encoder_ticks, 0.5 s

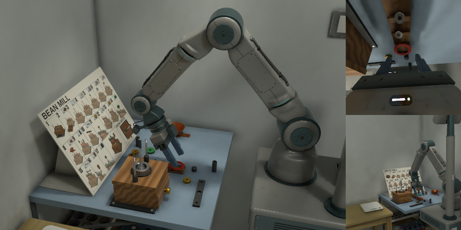R joints -10 33 -8 109 6 68 -1, 429 34 51, -50 0 -86, 0 -100 0, 65. Torso joints 432. Camera 169 1090 767, 23 -86 -46, -97 -26 1
1933,2428,1960,3292,2118,2820,2031,65,432

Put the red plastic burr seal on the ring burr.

1934,2445,1961,3294,2120,2798,2029,65,431
